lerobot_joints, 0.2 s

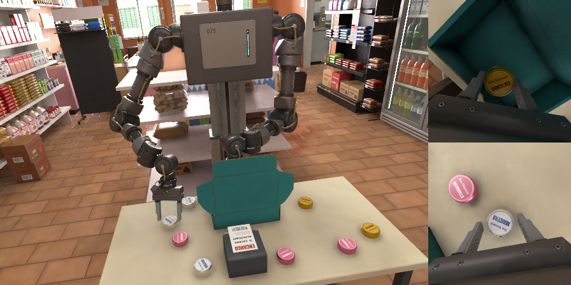R joints 7 36 -42 96 -31 -61 88, 416 -296 35, 33 -7 -94, -19 -98 0, 69. L joints 9 -3 -47 87 -27 -96 115, 354 -9 74, 10 9 -99, 66 -75 0, 58. Torso joints 928. Base. Camera 1276 -119 736, -91 2 -42, 6 99 -8
{"right_j1.pos": 7.5, "right_j2.pos": 36.0, "right_j3.pos": -41.7, "right_j4.pos": 95.7, "right_j5.pos": -31.1, "right_j6.pos": -61.1, "right_j7.pos": 88.2, "right_grip.pos": 63, "left_j1.pos": 9.4, "left_j2.pos": -2.7, "left_j3.pos": -47.4, "left_j4.pos": 87.2, "left_j5.pos": -27.0, "left_j6.pos": -96.0, "left_j7.pos": 115.2, "left_grip.pos": 52, "t1.pos": 928.2, "forward.pos": 0.0, "left.pos": 0.0, "turn_left.pos": 0.0}

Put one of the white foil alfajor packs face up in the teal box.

{"right_j1.pos": 7.6, "right_j2.pos": 36.1, "right_j3.pos": -44.3, "right_j4.pos": 93.4, "right_j5.pos": -26.0, "right_j6.pos": -58.7, "right_j7.pos": 85.6, "right_grip.pos": 60, "left_j1.pos": 11.4, "left_j2.pos": -1.6, "left_j3.pos": -51.4, "left_j4.pos": 81.4, "left_j5.pos": -25.2, "left_j6.pos": -89.8, "left_j7.pos": 117.1, "left_grip.pos": 50, "t1.pos": 928.3, "forward.pos": 0.0, "left.pos": 0.0, "turn_left.pos": 0.0}
